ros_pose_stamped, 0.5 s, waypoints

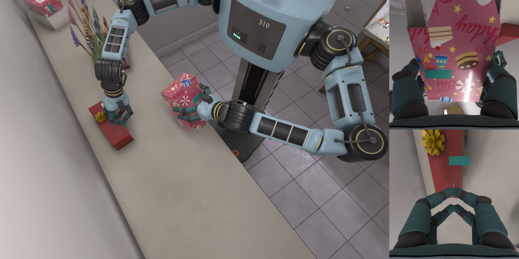R 594 -217 978, 27 3 -96, -95 19 -26, 0, tips 19 -7 130, 19 4 130, -19 5 129, -19 -5 130. L 395 -32 1053, 0 -87 -50, 100 0 0, 111, tips 19 61 130, 19 -66 130, -19 -66 130, -19 62 130. Base. Camera 683 261 1680, -31 -30 -90, -67 75 -2
right_pose: {position: {x: 0.5940, y: -0.2168, z: 0.9778}, orientation: {x: -0.631, y: 0.764, z: -0.074, w: 0.113}}
right_gripper: {position: 0.0000}
right_thumb: {thumb_x: 0.0188, thumb_y: -0.0072, thumb_z: 0.1295}
right_index: {index_x: 0.0186, index_y: 0.0042, index_z: 0.1298}
right_middle: {middle_x: -0.0186, middle_y: 0.0055, middle_z: 0.1295}
right_ring: {ring_x: -0.0186, ring_y: -0.0053, ring_z: 0.1297}
left_pose: {position: {x: 0.3953, y: -0.0316, z: 1.0526}, orientation: {x: 0.611, y: 0.614, z: -0.355, w: 0.352}}
left_gripper: {position: 0.1114}
left_thumb: {thumb_x: 0.0186, thumb_y: 0.0613, thumb_z: 0.1304}
left_index: {index_x: 0.0186, index_y: -0.0664, index_z: 0.1303}
left_middle: {middle_x: -0.0186, middle_y: -0.0661, middle_z: 0.1304}
left_ring: {ring_x: -0.0186, ring_y: 0.0618, ring_z: 0.1302}
base: {forward: 0.0000, left: 0.0000, turn_left: 0.000}

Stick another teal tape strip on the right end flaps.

right_pose: {position: {x: 0.5509, y: -0.2009, z: 1.0694}, orientation: {x: -0.806, y: 0.568, z: -0.007, w: 0.166}}
right_thumb: {thumb_x: 0.0188, thumb_y: 0.0021, thumb_z: 0.1250}
right_index: {index_x: 0.0186, index_y: -0.0119, index_z: 0.1211}
right_middle: {middle_x: -0.0186, middle_y: -0.0098, middle_z: 0.1210}
right_ring: {ring_x: -0.0186, ring_y: 0.0098, ring_z: 0.1211}
left_pose: {position: {x: 0.3950, y: -0.0315, z: 1.0531}, orientation: {x: 0.611, y: 0.613, z: -0.355, w: 0.352}}
left_gripper: {position: 0.0965}
left_thumb: {thumb_x: 0.0186, thumb_y: 0.0378, thumb_z: 0.1338}
left_index: {index_x: 0.0191, index_y: -0.0267, index_z: 0.1359}
left_middle: {middle_x: -0.0176, middle_y: -0.0296, middle_z: 0.1362}
left_ring: {ring_x: -0.0186, ring_y: 0.0329, ring_z: 0.1336}
